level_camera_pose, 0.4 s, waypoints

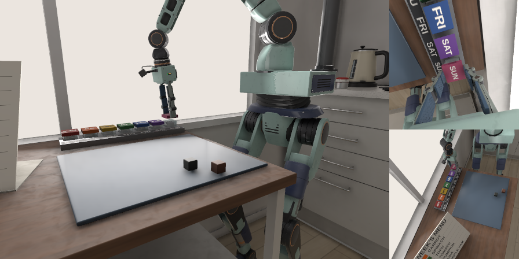R -105 152 970, 11 99 6, -54 0 84, 50. Base. Camera 235, 0 23 97, 100 0 0
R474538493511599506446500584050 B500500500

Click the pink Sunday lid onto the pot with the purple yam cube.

R473538493511599507446500584040
